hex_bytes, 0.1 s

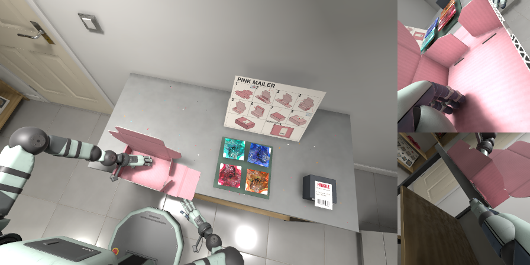R -41 1087 14, -25 91 34, -52 -42 74, 25, tips 47 87 62, 23 121 82, 4 129 85, -15 122 82. L -294 1006 238, 2 100 1, -98 2 -18, 79, tips 12 7 104, 17 -84 105, 3 -85 105, -11 -85 102. Base. Camera 1819, 0 92 39, 100 0 0

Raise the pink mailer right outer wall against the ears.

7DA8587DD8197E67F8B0C80080080080080080080080080080080080080080080080080080035B800800800800800800800800800800800800800800800
